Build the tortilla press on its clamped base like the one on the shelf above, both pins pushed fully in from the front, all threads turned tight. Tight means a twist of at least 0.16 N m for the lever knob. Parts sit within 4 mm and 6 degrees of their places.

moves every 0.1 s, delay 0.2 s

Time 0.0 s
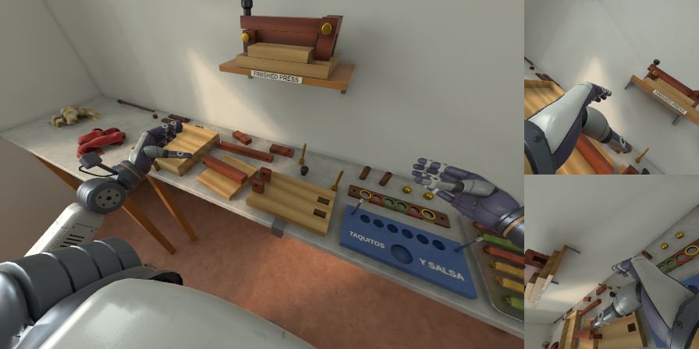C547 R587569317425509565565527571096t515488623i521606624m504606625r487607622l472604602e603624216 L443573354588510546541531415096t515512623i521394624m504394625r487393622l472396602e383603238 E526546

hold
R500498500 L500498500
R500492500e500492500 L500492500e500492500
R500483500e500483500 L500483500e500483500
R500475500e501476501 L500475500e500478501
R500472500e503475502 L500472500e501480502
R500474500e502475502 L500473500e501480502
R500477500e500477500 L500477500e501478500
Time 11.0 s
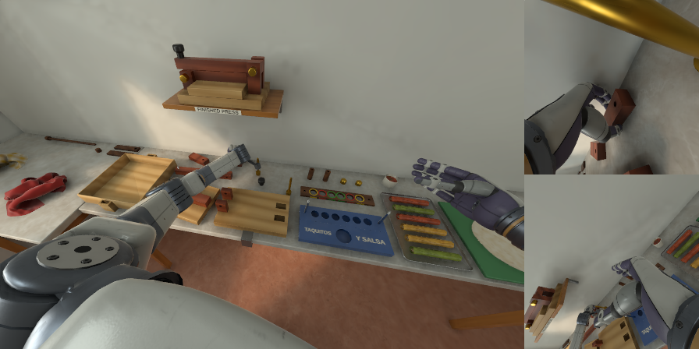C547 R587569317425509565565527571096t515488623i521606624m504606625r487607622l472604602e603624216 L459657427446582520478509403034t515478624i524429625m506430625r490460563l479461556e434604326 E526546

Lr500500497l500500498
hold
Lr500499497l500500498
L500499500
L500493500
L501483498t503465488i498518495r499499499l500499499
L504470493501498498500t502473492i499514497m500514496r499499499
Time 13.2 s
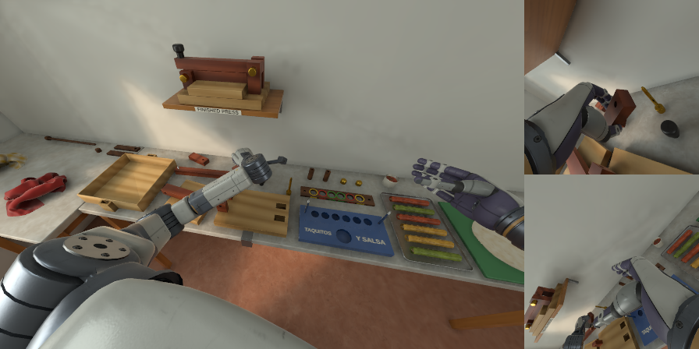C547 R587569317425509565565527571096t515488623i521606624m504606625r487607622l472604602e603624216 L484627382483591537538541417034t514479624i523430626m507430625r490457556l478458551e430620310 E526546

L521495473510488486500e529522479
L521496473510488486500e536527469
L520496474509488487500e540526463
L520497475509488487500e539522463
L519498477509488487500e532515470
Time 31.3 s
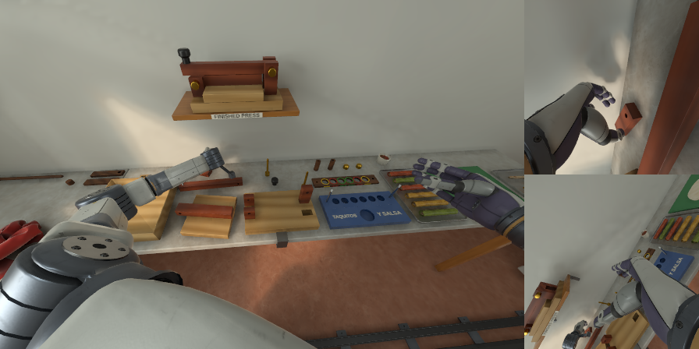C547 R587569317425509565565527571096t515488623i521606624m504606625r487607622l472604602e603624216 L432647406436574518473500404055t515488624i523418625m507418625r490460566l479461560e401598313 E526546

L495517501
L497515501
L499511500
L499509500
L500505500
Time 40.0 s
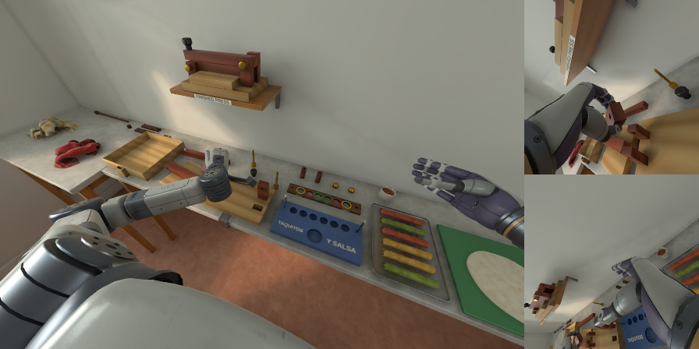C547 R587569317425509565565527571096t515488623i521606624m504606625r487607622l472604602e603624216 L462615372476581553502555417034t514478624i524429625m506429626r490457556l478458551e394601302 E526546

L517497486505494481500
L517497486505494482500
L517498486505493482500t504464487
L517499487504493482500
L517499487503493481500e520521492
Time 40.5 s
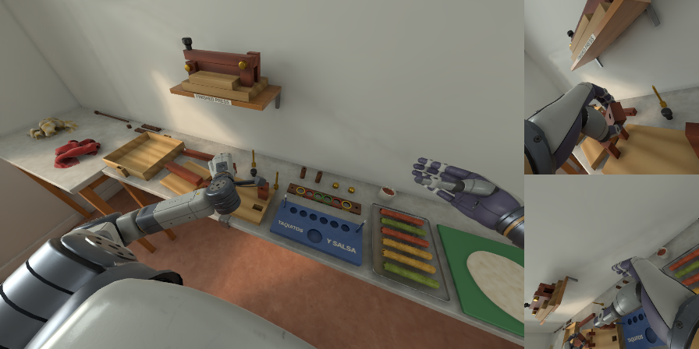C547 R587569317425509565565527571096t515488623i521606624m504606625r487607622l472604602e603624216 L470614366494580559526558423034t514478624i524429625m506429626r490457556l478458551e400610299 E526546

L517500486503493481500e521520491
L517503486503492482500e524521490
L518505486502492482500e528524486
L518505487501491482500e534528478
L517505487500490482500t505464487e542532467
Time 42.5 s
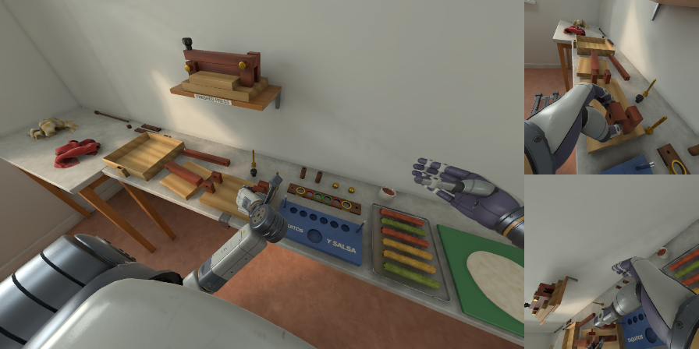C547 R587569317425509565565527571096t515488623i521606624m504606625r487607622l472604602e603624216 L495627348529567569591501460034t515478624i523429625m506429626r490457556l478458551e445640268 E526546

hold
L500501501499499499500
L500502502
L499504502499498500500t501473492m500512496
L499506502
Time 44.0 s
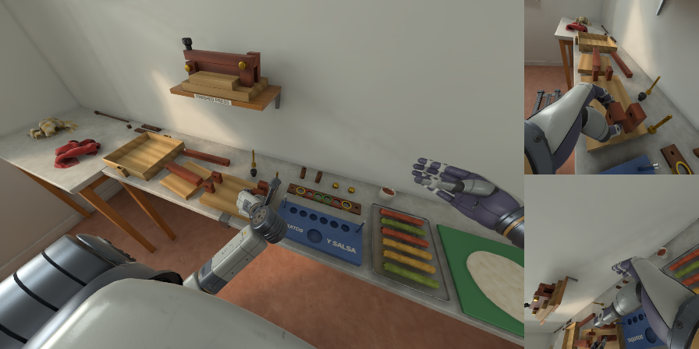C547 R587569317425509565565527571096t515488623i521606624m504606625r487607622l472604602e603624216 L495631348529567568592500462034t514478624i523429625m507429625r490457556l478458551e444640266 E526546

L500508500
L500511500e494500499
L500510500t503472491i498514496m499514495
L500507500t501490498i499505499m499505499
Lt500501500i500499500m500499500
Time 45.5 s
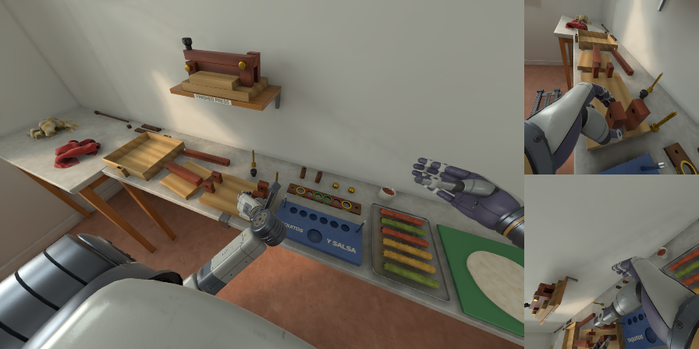C547 R587569317425509565565527571096t515488623i521606624m504606625r487607622l472604602e603624216 L495636349529567568592500462053t514487624i523419625m507420625r490459564l478460558e442640265 E526546

Ll501500501
L500497500r500501501l501500501
L499493499
L499484498
L498475496
L498468494e511499511
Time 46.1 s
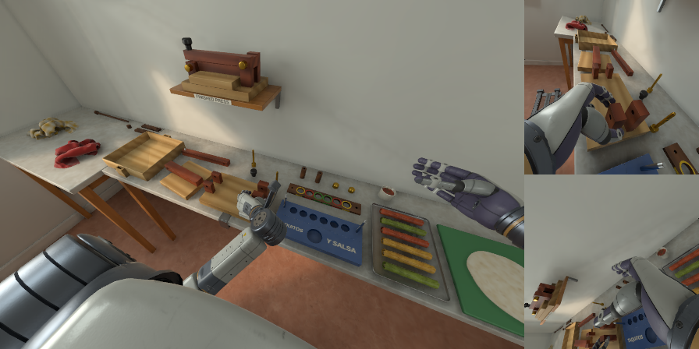C547 R587569317425509565565527571096t515488623i521606624m504606625r487607622l472604602e603624216 L494634348529567568592500462053t514487624i523419625m507420625r490460566l479461559e443640265 E526546

L499467492e512499513
L499471491
L500480493
L500488495
hold
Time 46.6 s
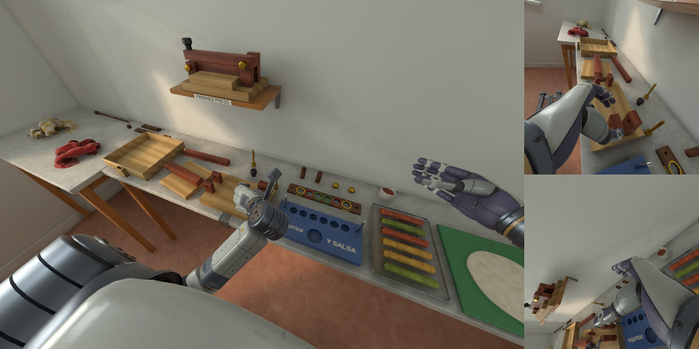C547 R587569317425509565565527571096t515488623i521606624m504606625r487607622l472604602e603624216 L494619345529567568592500462053t514487624i523419625m507420625r490460566l479461559e448640269 E526546

hold
hold
hold
B500505498
B499514495
B498525491
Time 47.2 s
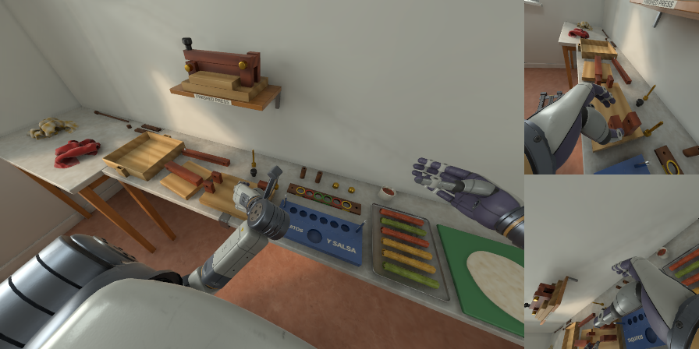C547 R587569317425509565565527571096t515488623i521606624m504606625r487607622l472604602e603624216 L494617344529567568592500462053t514487624i523419625m507420625r490460566l479461559e449640270 E526546

B498534487
B498543484
B497551482
B495558479
B493563477
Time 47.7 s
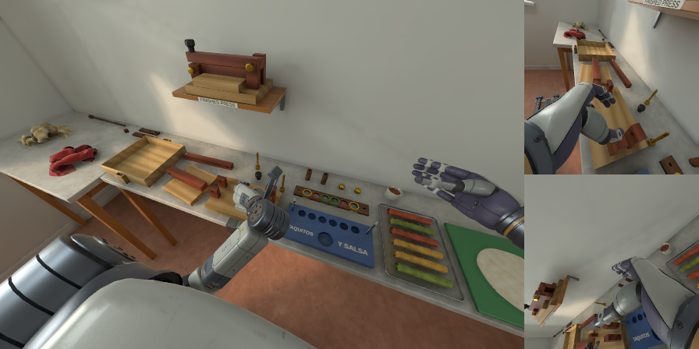C547 R587569317425509565565527571096t515488623i521606624m504606625r487607622l472604602e603624216 L494617344528567568592500462053t514487624i523419625m507420625r490460566l479461559e449640270 E526546

B492567475
B491569474
B490568474
B489568474
B487566475
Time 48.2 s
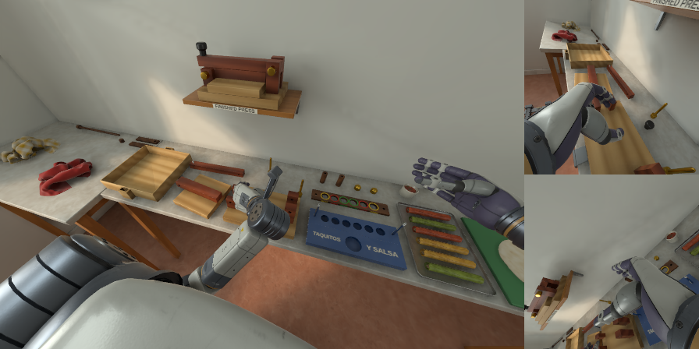C547 R587569317425509565565527571096t515488623i521606624m504606625r487607622l472604602e607624216 L494617344529567568592500462053t514487624i523419625m507420625r490460566l479461559e453640269 E526546

B486563476
B487558478
B488550480
B489543483
B490534486
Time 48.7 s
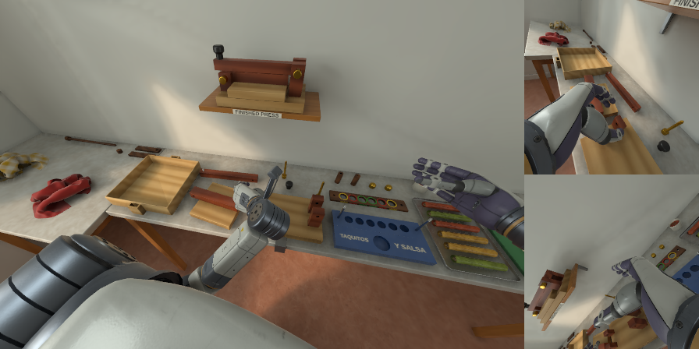C547 R587569317425510565565527571096t515488623i521606624m504606625r487607622l472604602e604624216 L494618344529567568592499462053t514487624i523419625m507420625r490460566l479461559e450640270 E526546

B492526490
B495516493
B498508497
hold
hold
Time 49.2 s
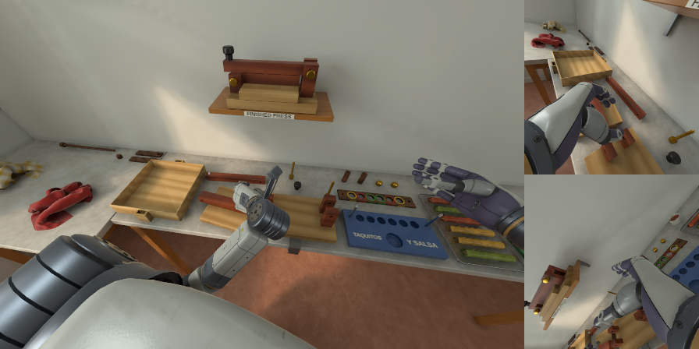C547 R587569317425510565565527571096t515488623i521606624m504606625r487607622l472604602e604624216 L494617344529567568592499462053t514487624i523419625m507420625r490460566l479461559e451640270 E526546

hold
hold
hold
hold
hold
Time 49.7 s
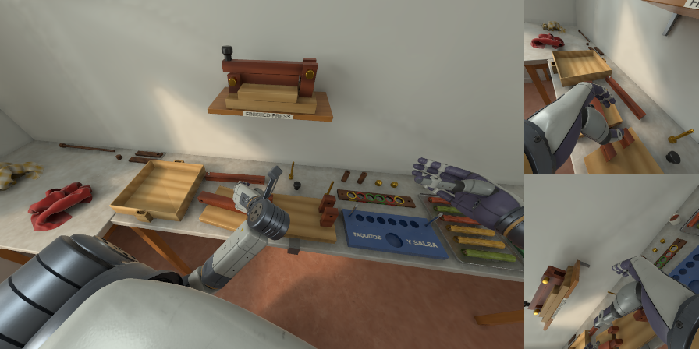C547 R587569317425509565565527571096t515488623i521606624m504606625r487607622l472604602e603624216 L494617344529567568592500462053t514487624i523419625m507420625r490460566l479461559e450640270 E526546

hold
hold
hold
L497500504500502500500t501504500i500495500m500495500
L495499509500505501500
L490498518500510503500t500504500
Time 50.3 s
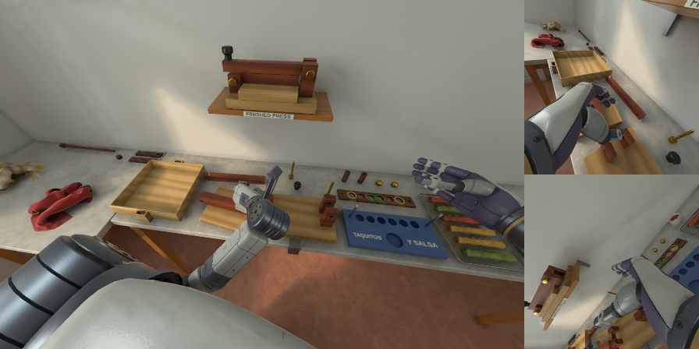C547 R587569317425509565565527571096t515488623i521606624m504606625r487607622l472604602e603624216 L494617344529567568592500461053t514487624i523419625m507420625r490460566l479461559e449640270 E526546

L486498525500514504500t500502500
L481498531500517504500e460492515
L480499532500519504500e455489515
L480500528500519504500e452486512
L481502523500519504500
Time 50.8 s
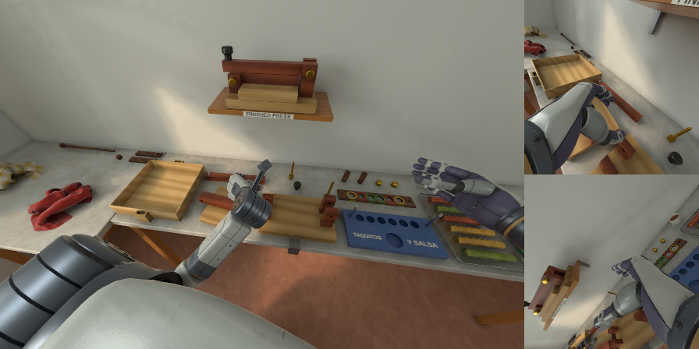C547 R587569317425509565565527571096t515488623i521606624m504606625r487607622l472604602e603624216 L488617355539569561582504443062t515492624i523414625m507415625r490460566l479461559e434637276 E526546

L482504517500519505500
L483506513500519505500
L484508510500519505500
L484509508500520504500
L484510506500520504500e452469495
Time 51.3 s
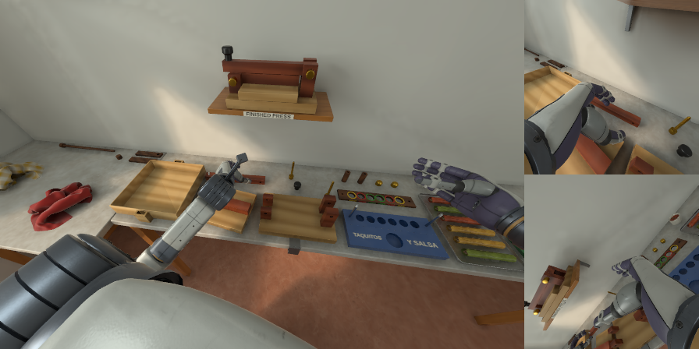C547 R587569317425509565565527571096t515488623i521606624m504606625r487607622l472604602e603624216 L480618364550573547561509421062t515492624i523414625m507415625r490460566l479461559e415630278 E526546

L484511504500519504500e453465495
L484511502500519504500e458463496
L485512500500519504500e462462496
L486514497500519505500
L487516492500519505500
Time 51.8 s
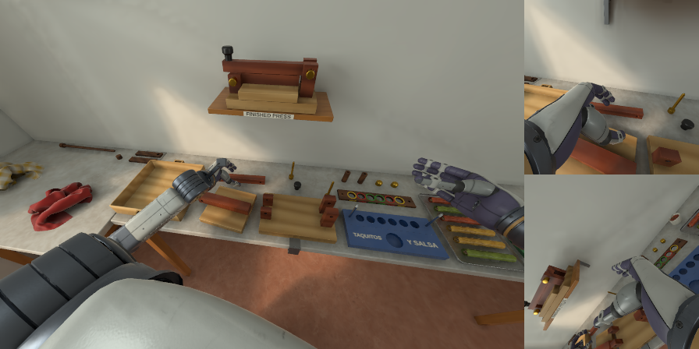C547 R587569317425509565565527571096t515488623i521606624m504606625r487607622l472604602e603624216 L472624366558577527528513405062t515492624i523414625m507415625r490460566l479461559e389611275 E526546

L487518486500519504500
L488520481500519504500
L489521479500518504500
L490519480500516504500
L493514485500512503500
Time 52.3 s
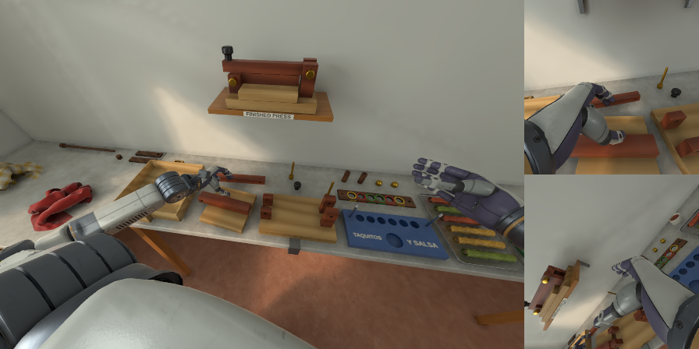C547 R587569317425509565565527571096t515488623i521606624m504606625r487607622l472604602e603624216 L466633359557582508494514401062t515492624i523414625m507415625r490460566l479461559e375590274 E526546

L496509490500508502500
L499505495
L500502498500502500500
hold
hold
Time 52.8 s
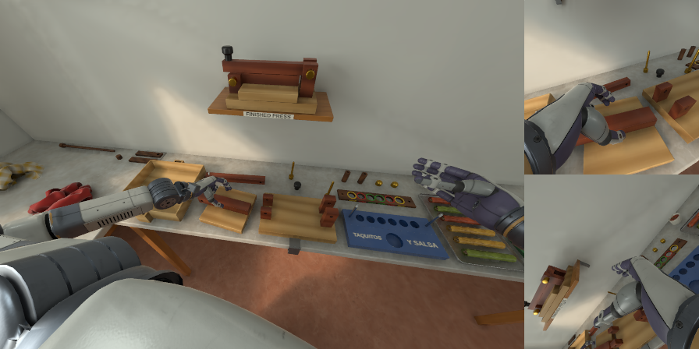C547 R587569317425509565565527571096t515488623i521606624m504606625r487607622l472604602e603624216 L463639353555584500478514403062t515492624i523414625m507415625r490460566l479461559e372580276 E526546

hold
L500505500
L501509501
L502515501
L503518501
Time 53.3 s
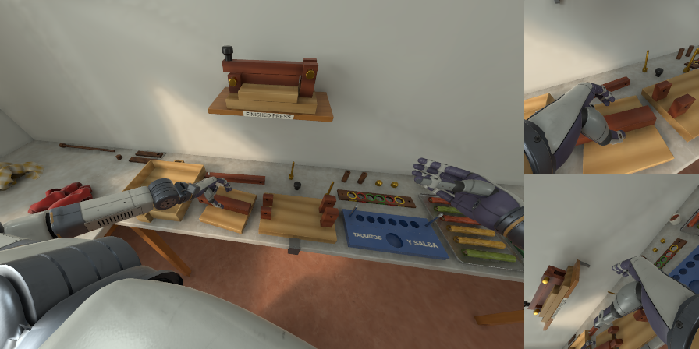C547 R587569317425509565565527571096t515488623i521606624m504606625r487607622l472604602e603624216 L463640353555584499478514403062t515492624i523414625m507415625r490460566l479461559e372580277 E526546

L502518501
L501514501
L500511500
L500509499
L500505500
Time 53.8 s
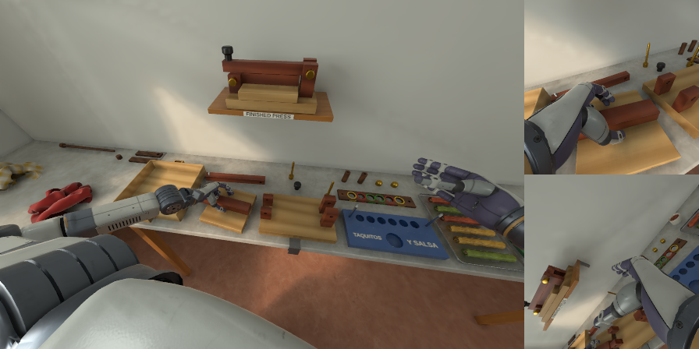C547 R587569317425509565565527571096t515488623i521606624m504606625r487607622l472604602e603624216 L464648353555584499478514403062t515492624i523414625m507415625r490460566l479461559e374586278 E526546

hold
hold
Lt500494500i500506500m500506500
Lt500488500i500512500m500512500
Lt500488500i500512500m500512500
Lt500489500i500512500m500512500
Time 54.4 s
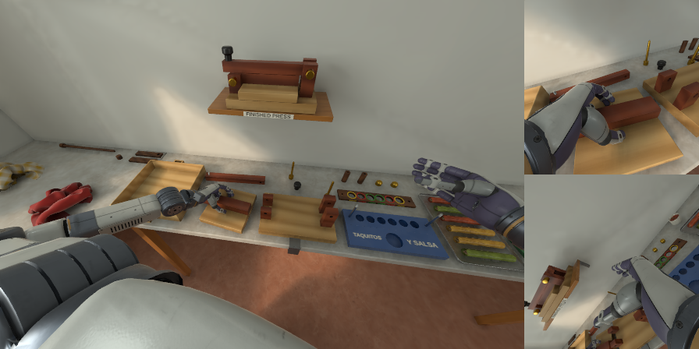C547 R587569317425509565565527571096t515488623i521606624m504606625r487607622l472604602e603624216 L464649353555584500478514404055t515489624i523418625m507418625r490460566l479461559e374587277 E526546

Lt500490500i500512500m500512500
Lt500497499i500503499m499503498
Lt501481495i499507498m499508496r500500498l500500498
Lt503467489i498513496m499513494r500500497
Lt503464487i498516495m499516493r500500497l501500497
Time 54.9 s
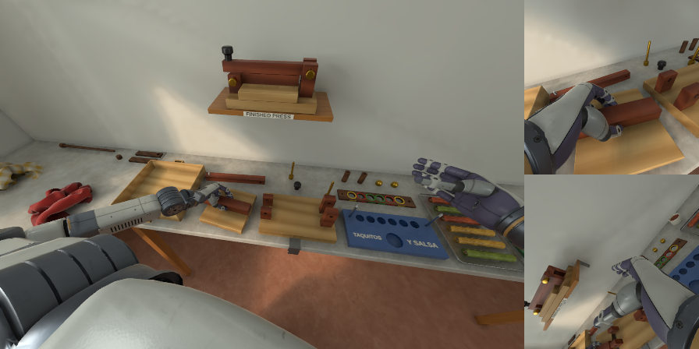C547 R587569317425509565565527571096t515488623i521606624m504606625r487607622l472604602e603624216 L464649354555584500478514404037t515481625i524429626m506429626r490460566l479461559e374587277 E526546

Lt504463487i498519495m499519493r500500497
Lr500500497l501499498
Lr500500497l500500498
Lr500500497l500500498
hold
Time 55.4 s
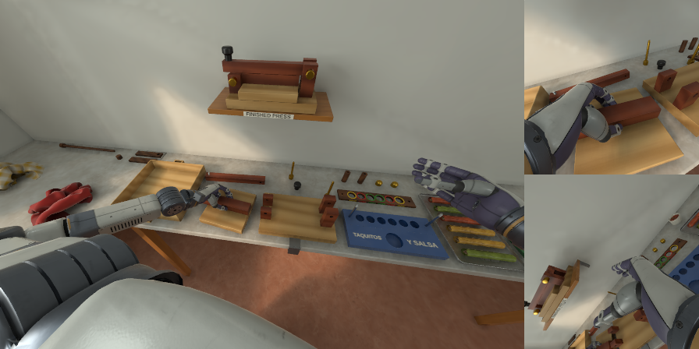C547 R587569317425509565565527571096t515488623i521606624m504606625r487607622l472604602e603624216 L464649353554584499477514404034t515478624i523429625m506429625r490460561l479460555e374586278 E526546

L500497500t503463486r500499497l500499498
L500491500
L500480500t502467488i498517495m500517494l500499498
L501466501t504465488i498518495r500499499e493477504
L501456500t505463486m500519493l500499499e492473503
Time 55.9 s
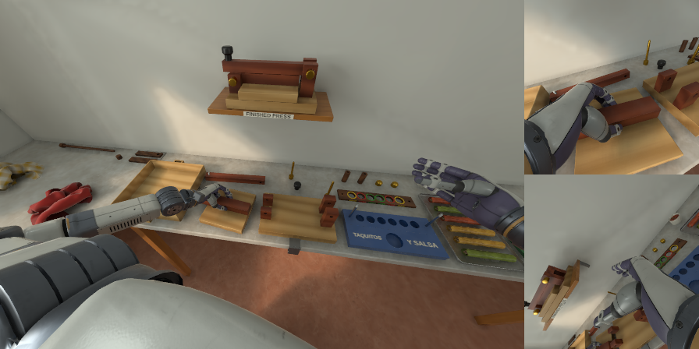C547 R587569317425509565565527571096t515488623i521606624m504606625r487607622l472604602e603624215 L464648353554584499478513403034t514479624i523429625m506429625r490459557l478459552e373585277 E526546

L501453500r500499499e493476500
L505455503501500500500r500499499e497493497
L512459509503500499500e503503505
L521464516506500498500
L527474521507499497500
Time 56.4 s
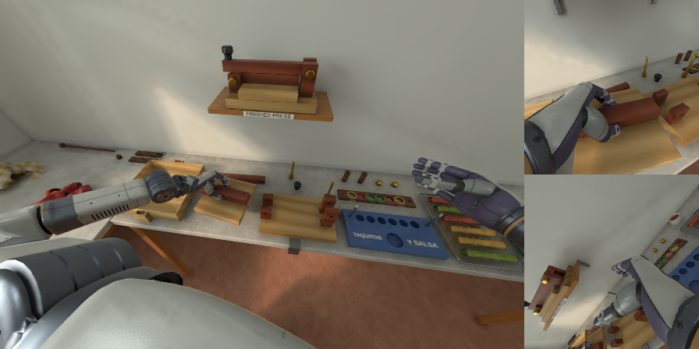C547 R587569317425509565565527571096t515488623i521606624m504606625r487607622l472604602e603624216 L464630354555584499478514403034t514478624i523430625m507429625r490458556l478458551e371577277 E526546

L531481522507497497500
L533484520506496496500
L534485516505496496500e524540520
L538486511505497496500e534557515
L546487502504498499500
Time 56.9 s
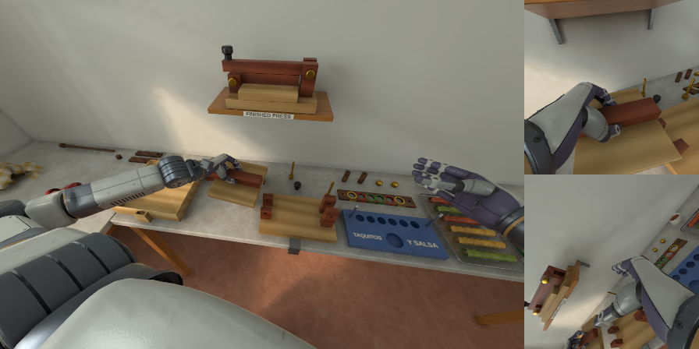C547 R587569317425509565565527571096t515488623i521606624m504606625r487607622l472604602e603624215 L477618363558581509482524405034t514478624i523430625m507429625r490458556l478458551e376581288 E526546

L553488495503498503500
L557489490503498505500t507463486r499499500
L556492486502499506500
L552496478501500507500
L547500469500500506500
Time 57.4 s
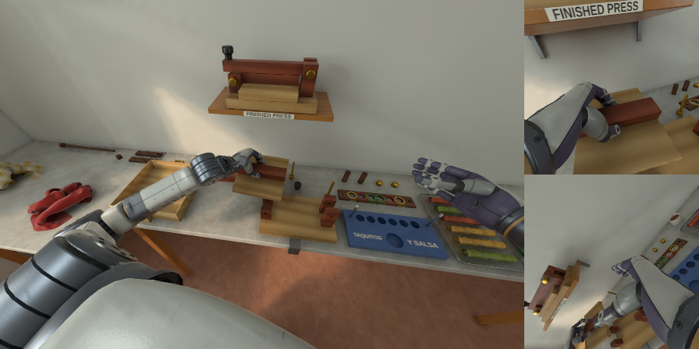C547 R587569317425510565565527571096t515488623i521606624m504606625r487607622l472604602e603624215 L503613364556581517485529406034t515479624i523430625m507430625r490457556l478458551e403611302 E526546

L541505463496499503500
L535508462492497499500
L527511468490496496500e532518493
L520513475490496495500
L511517485493497496500t503463486m499517493
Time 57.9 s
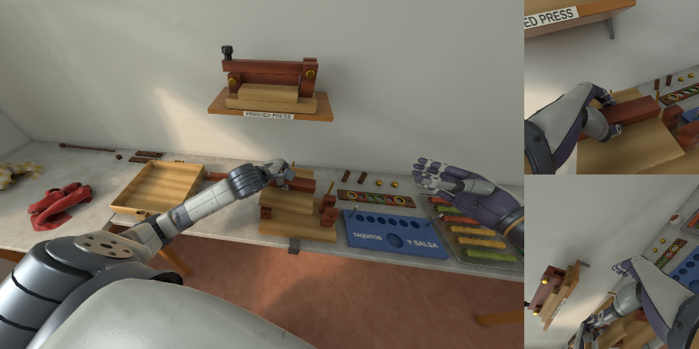C547 R587569317425509565565527571096t515488623i521606624m504606625r487607622l472604602e603624216 L523615350550585514486524404034t516479625i523430625m507430625r490457556l478458551e423621305 E526546

L506519491496498498500
L502518496
L500513498
hold
L499501500
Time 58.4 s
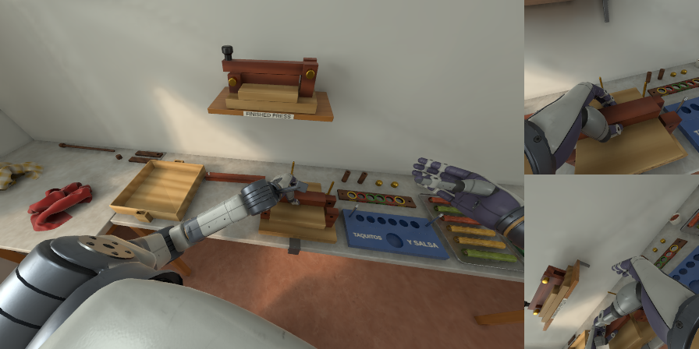C547 R587569317425509565565527571096t515488623i521606624m504606625r487607622l472604602e603624216 L529624342554584507491514401034t515479624i523430625m506430625r490457556l478458551e428627298 E526546

hold
hold
hold
hold
L501499500
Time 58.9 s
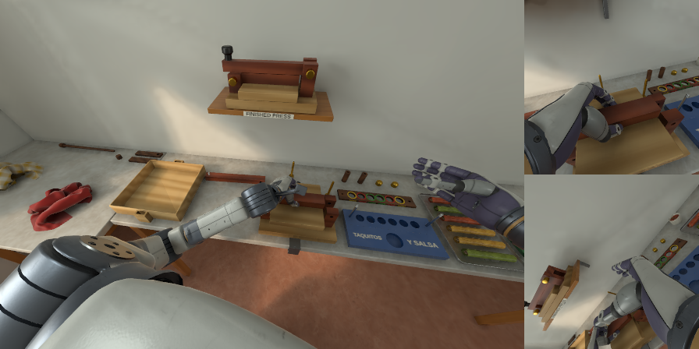C547 R587569317425509565565527571096t515488623i521606624m504606625r487607622l472604602e603624216 L529626342554584507491514401034t515479624i523430625m506430625r490457556l478458551e428627298 E526546

L503500501499500500500
L504502502
L504505502499500501500
L503509501
L501511500499500500500
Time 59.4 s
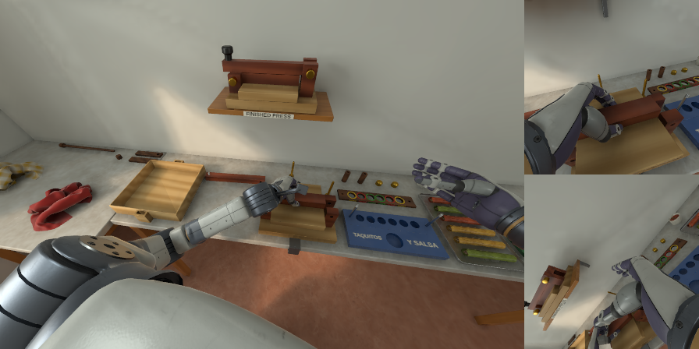C547 R587569317425509565565527571096t515488623i521606624m504606625r487607622l472604602e603624216 L530627343554584507491513401034t515479624i523430625m506430625r490457556l478458551e429628298 E526546

L499511499
L499509499
L499505499
Lt503463486
hold
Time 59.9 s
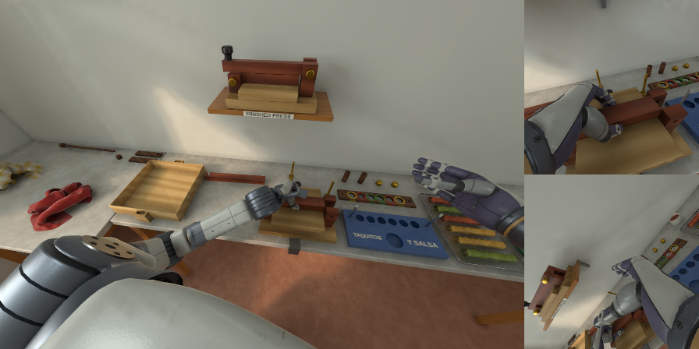C547 R587569317425509565565527571096t515488623i521606624m504606625r487607622l472604602e603624216 L531633343553584505491512401034t515479624i523430625m506430625r490457556l478458551e429629295 E526546

hold
hold
hold
hold
hold
hold
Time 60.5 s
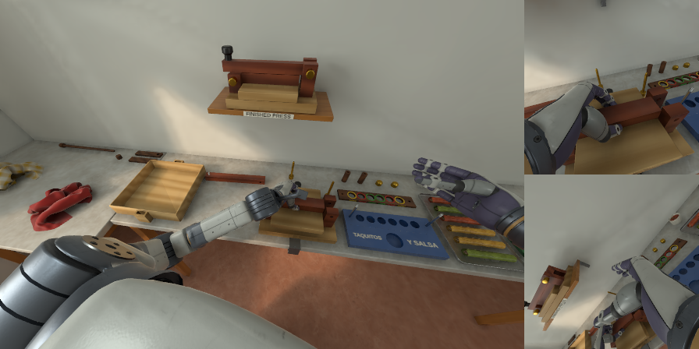C547 R587569317425509565565527571096t515488623i521606624m504606625r487607622l472604602e603624216 L531633343554584506491512401034t514479624i523430625m506430625r490457556l478458551e428629295 E526546

L500498500500499500500
L500499500
L500501499
L500504499
L499506499e497499499
L499506500e496499499
L499505500e497500499
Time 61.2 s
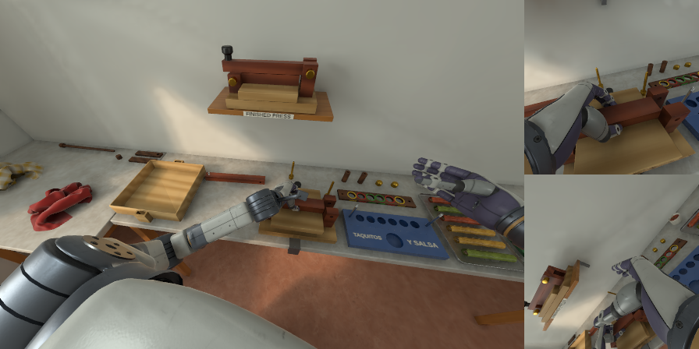C547 R587569317425509565565527571096t515488623i521606624m504606625r487607622l472604602e603624216 L531634343553584506492512401034t514479624i523430625m506430625r490457556l478458551e429629295 E526546

L499502500e499500499
Le499500500
hold
hold
L499503499499499499500
L499507499
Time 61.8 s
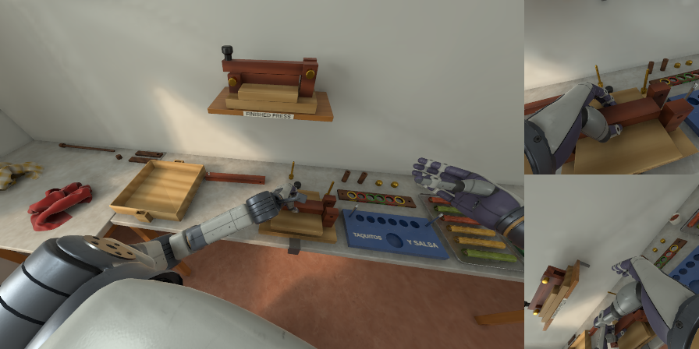C547 R587569317425509565565527571096t515488623i521606624m504606625r487607622l472604602e603624216 L531636343553584506492512401034t514479624i523430625m506430625r490457556l478458551e428629294 E526546

L499510499
L499508500
L499506500
L499505500t503471491i499514496m499514495
Lt501490498i500505499m500505499
